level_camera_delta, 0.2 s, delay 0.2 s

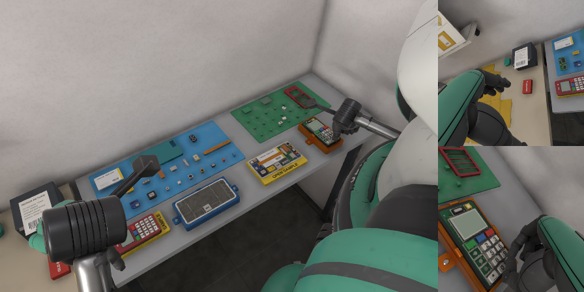R 361 776 706, -1 100 0, 55 0 84, 0, tips 17 40 107, 19 52 108, 6 43 74, -10 40 66, -21 39 60. L -218 472 211, 0 100 0, 83 0 -56, 96, tips 15 12 123, 21 -106 124, 4 -106 125, -12 -107 122, -28 -104 102. Base. Camera 812, -3 75 66, 100 3 0

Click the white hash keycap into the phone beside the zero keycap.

R505504496499549499500t501502498i501496498m500500495r500500496l501501496 L500500500 B500500500
